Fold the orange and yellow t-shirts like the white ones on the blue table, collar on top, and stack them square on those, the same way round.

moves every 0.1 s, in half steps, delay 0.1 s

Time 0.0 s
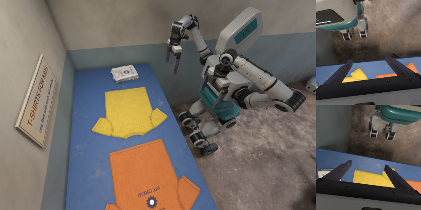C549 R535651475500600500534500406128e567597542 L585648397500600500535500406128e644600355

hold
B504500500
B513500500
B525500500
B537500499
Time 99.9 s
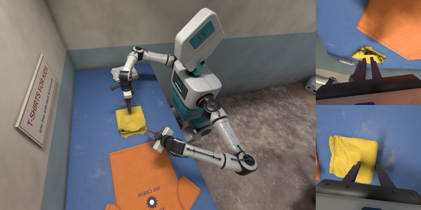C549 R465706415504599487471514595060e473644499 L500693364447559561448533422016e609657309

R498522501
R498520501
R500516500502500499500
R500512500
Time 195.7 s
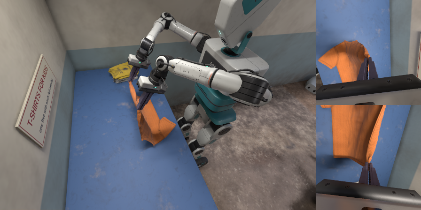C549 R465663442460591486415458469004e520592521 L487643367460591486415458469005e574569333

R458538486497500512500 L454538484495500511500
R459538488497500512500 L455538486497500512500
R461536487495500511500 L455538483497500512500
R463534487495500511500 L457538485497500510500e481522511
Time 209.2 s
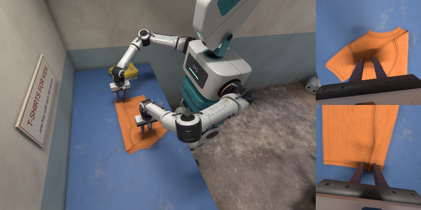C549 R451710439500600500407500463034e487611499 L500710374500600500407500463034e537606320

R538498514 L538498514
R538496514 L535494514
R536492516 L535492514
R535488514 L535488514
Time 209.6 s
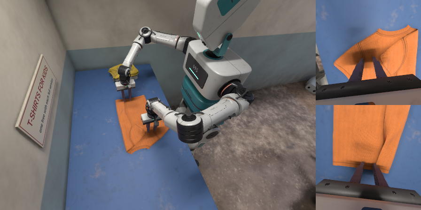C549 R458709442500600500407500463034e488610504 L507709377500600500407500463034e537605319

R536486516 L535484514e501482502
R535484517 L535484514
R535482517 L538484514
R535484514e512484523 L535484514
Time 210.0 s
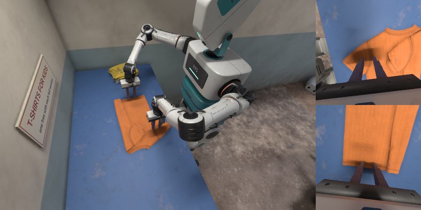C549 R466706446500600500407500463034e491608510 L515706381500600500407499463034e538602319

R535486514502500499496 L535486514
R533488515 L535490514
R533494515 L534494512
R531496515 L531496512
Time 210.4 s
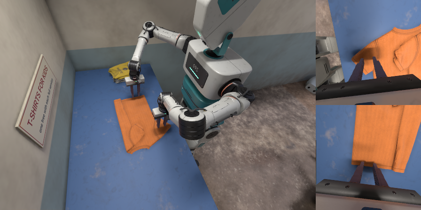C549 R475703450500600500407500463030e494605516 L524703384500600500407500463034e538600320

R529500513 L529500513
R528502512 L528502512
R527506510 L527506510
R525508511 L526508508
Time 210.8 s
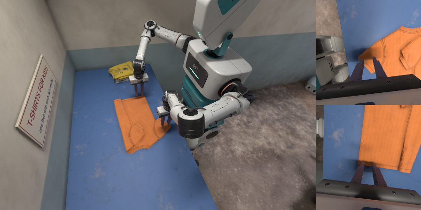C549 R481703452500600500407500463030e497606520 L530703387500600500407500463034e536601321

R523508511 L523508508
R519506509 L520506507
R516506508 L516506508
R511504505 L509504506
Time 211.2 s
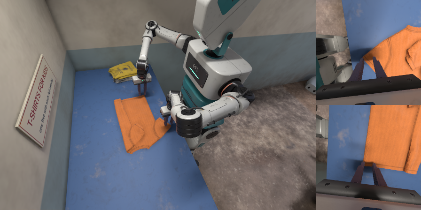C549 R486705455500600500407500463030e498607522 L535705389500600500407500463034e535602323

hold
hold
hold
R499508498 L499508498
R497518500 L498518497
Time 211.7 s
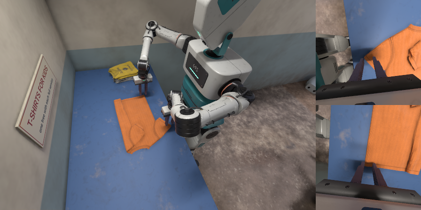C549 R487705455501600500407501463030e498607522 L536705389500600500407500463034e535603323

R497524500 L496524495e498510501
R497524500e495506494 L495524496e497506502
R497522500498502501500e495502494 L495522496500502500500e498512501
R497518500 L496518495e500514497
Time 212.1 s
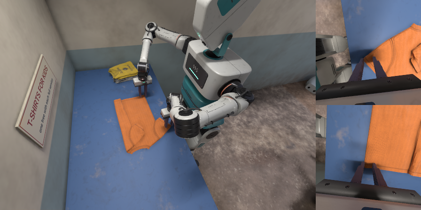C549 R486710455501600500407501463030e497609521 L535710388500600500407500463034e535605323

R499512498 L498510497e500506497
R500504500
hold
hold
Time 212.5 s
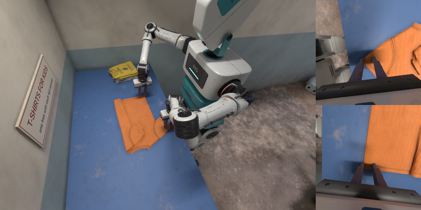C549 R486712455500600500407500464030e497609520 L534712388500600500407500463034e535606323

hold
R500502500 L500504500
R500504500 L500506500
R500504500 L500506500
R500504500 L500506500
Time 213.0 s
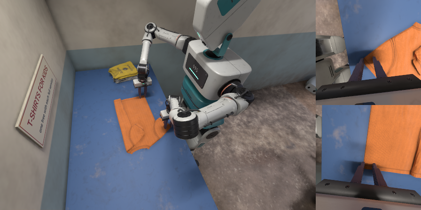C549 R486713455500600500407500464030e497610520 L534713388500600500407500463034e535607323

L500506500
R500502500500500500495 L500506500500500500494
R500504500
R499504498500500500490 L499504498502500499490
R496504498500500500490 L496504498
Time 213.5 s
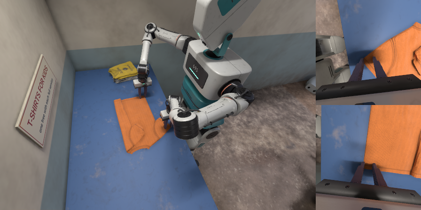C549 R486713455500600500407500464022e497610520 L534713388500600500407500464024e535607323

R496504498500500500495 L493506498500500500495
R494504499 L493504498
R494506499500500500495 L493504498499498498496
R493506498 L492504496
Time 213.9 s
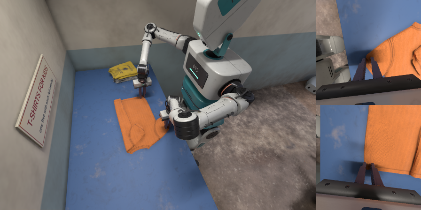C549 R485713454499600499407499464013e497610520 L534713387500600500407500463016e535607323

R494506499500500497497 L492506496500500500495
R493506498 L492506496
R493506498500500500495 L492504496500500500495
R492506499498500501495 L491506494500500500495
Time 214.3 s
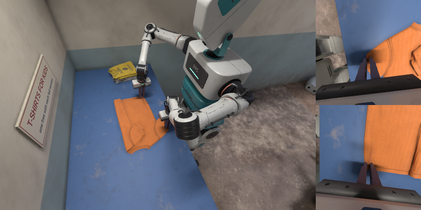C549 R484713454500600500407500464003e496610519 L532713387500600501407501463005e535607322

R492504499 L492506496
R492506499500500500500 L492504496
hold
hold
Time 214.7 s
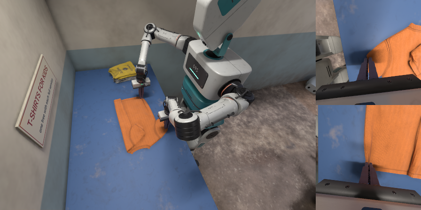C549 R483713454500600500407500464003e496610518 L531713386500600501407501463005e535607322

R497504500 L497506500
hold
hold
R497506500 L497504500
hold
hold
L499504498
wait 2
R496500501502500496500 L496486498
R494492499502500493500 L493468498500500497500
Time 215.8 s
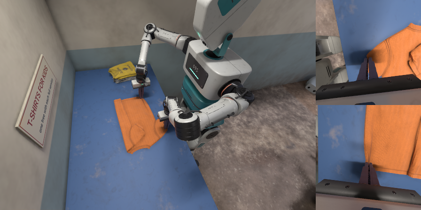C549 R483713454501600500407501464003e495610518 L531713386500600501407501463005e536606321

R493488498503500490500 L490458497501500494500
R496486498503500490500 L489456495
R496486498504500492500 L485458493502500496500
R493486498504500492500 L481460494501500494500
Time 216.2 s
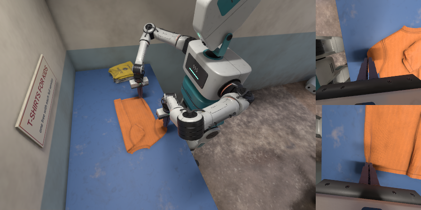C549 R482711453507600503407508464003e494609516 L529704385503600501407503463005e538600319

R492486496505500489500 L476462491501500494500
R490488497505500489500 L473466490502500496500
R490490497503500490500 L470468490502500496500
R490490497503500490500 L469470488502500496500
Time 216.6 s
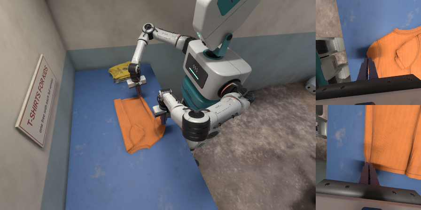C549 R480708452515599506408516464003e492608512 L523695383507600503407507463005e541597316

R490490497503500490500 L465472486501500494500e506484495
R489492495504500492500 L462476486501500494500
R486494495504500492500 L459480485502500496500
R486494495503500490500 L458482484502500496500
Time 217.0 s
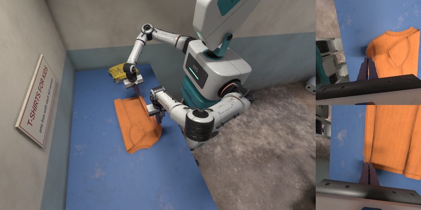C549 R478706452522597508409523465003e490608508 L515689380511599504408511464005e542595316

R486494495503500490500 L457486482
R486496495506500491500 L457490485500500497500
R486498495506500491500 L455494483502498496500
R485498493503500490500 L455498483502500496500
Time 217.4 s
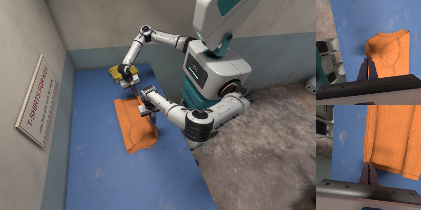C549 R475704450529595512411531466003e488610502 L506686376514599505408514464005e541597316

R485500493503500490500 L455502483502500496500
R486500495504500492500 L455504483501500494500e486510518
R486502495504500492500 L457510485e482510523
R486502495503500490500 L457512485500500497500
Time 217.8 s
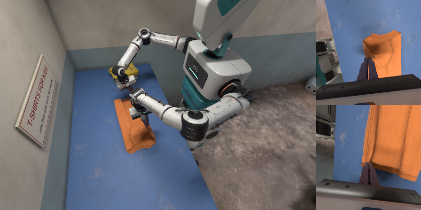C549 R472704449535593514414537467003e486611497 L497687373517598507409519464005e538599319

R486504495503500490500 L461516484502500496500
R486504495503500490500 L462520486502500496500
R488506497504498492500 L462522486500500497500
R490506497504498492500 L465524486500500497500
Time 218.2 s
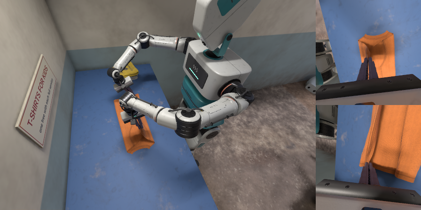C549 R469705448543589516417546468003e485615489 L487691369521597508409523464005e534606325

R492508496504500492500 L469528488502500496500
R490508497503500490500 L473530490
R492508499503500490500 L476534491500500497500
R493510498504500492500 L480534493502500496500
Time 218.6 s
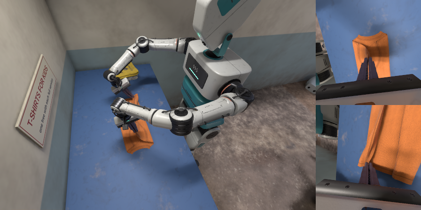C549 R467707447549585519421552469003e484620481 L481697367524597509410526465004e530613331

R495510496506500491500 L484536495502500496500
R496510498506500491500 L486538495500500497500
R497510500503500490500 L491538494500500497500
R498510501503500490500 L495536496500500497500
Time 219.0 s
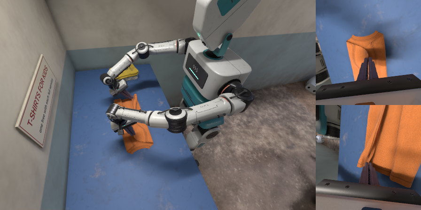C549 R466709447555581522425559471003e485625471 L477705365527596511411529465004e528620338

R500506500 L497522500
hold
hold
hold
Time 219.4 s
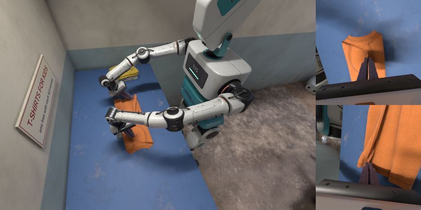C549 R466710447557579522427562471003e486628468 L477709365528595511411530465004e528623340

hold
hold
hold
R496498498 L498498501502500499500
R492496496500500500511 L496496501500500497509
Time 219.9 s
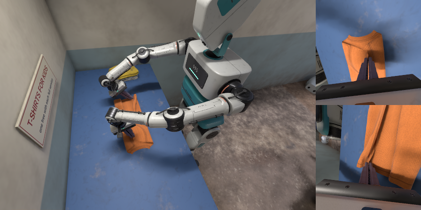C549 R465709447557579522426561471003e486628468 L477708365528595511411531465004e528623340

R494496495 L496496501
R495498496
R494498499 L499498498
R496498498 L499498498
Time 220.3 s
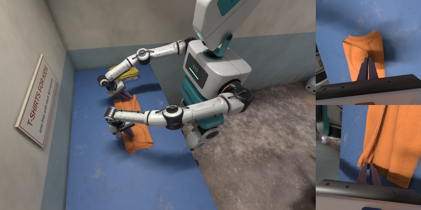C549 R464709446557579522427562471014e487629464 L476708365529595511412531465013e527623342

R496500498
L497498500
R496502501497500510500 L492500499501500504500
R494504499493500518500 L488502497499500508500e502486489
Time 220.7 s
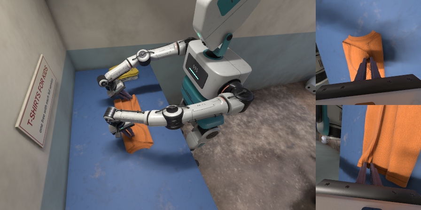C549 R463709446555581522425559471014e486627467 L475708365528595511411530465013e527623342

R493502498491500521500 L486500495497500510500
R495502496491500521500 L486500495497500510500
R493502498491500521500 L487502492495500511500
R493502498491502521500 L485502493495500511500
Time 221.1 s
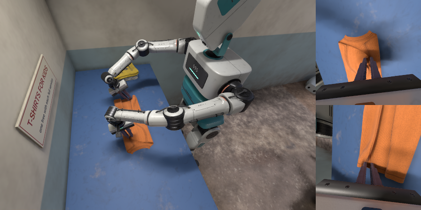C549 R462710445543589517418546467014e484621478 L473708364522597509410524465013e527620340

R493502498493502520500e502472543 L486500495496500508500
R492502496493500520500 L486500495496500508500
R488504494493500518500 L485502493497500510500
R481504494493500515500 L485500493497500510500
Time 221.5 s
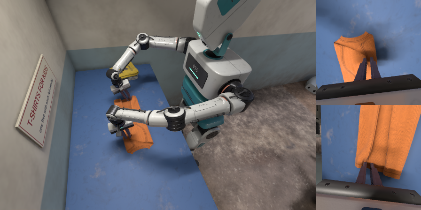C549 R460710444528595512411530465014e485615488 L470708362515599506408516464013e528619338

R478502494493500515500 L486500495497500510500
R480500493493500515500 L486500495495500511500
R480502493495500514500 L486500495495500511500
R479502491495500514500 L486500495497500510500
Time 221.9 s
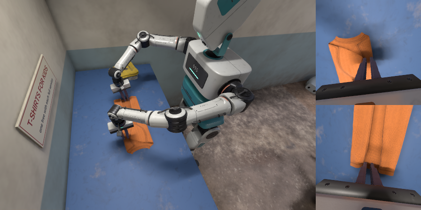C549 R456711443517598507408519464014e485613492 L467708361507600503407508464013e529617336

R479502491493500515500 L485502493497500510500
R480498493493500515500 L486498495497500510500
R488488497495500511500 L493486498496500508500
R494478499498500507500 L500474500498500507500
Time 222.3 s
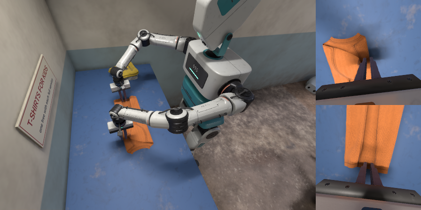C549 R451710441507600502407507464014e486612495 L464708360500600500407500464013e529616334

R499474498499500506500 L503468500498500504500
R499472498e502492506 L501466502498500504500e505468489
R497474500500500503500e504478509 L501468502498500504500e506470491
R497474500498500504500 L501468502499500506500e505472489
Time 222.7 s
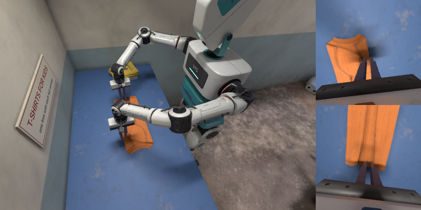C549 R451704441503600501407503464014e487607498 L464700360496600498407495464013e531608330

R497472500498500504500 L503468500499498506500
R499474498498500504500 L503472500498498504500
R500484500 L501482502
R500496500
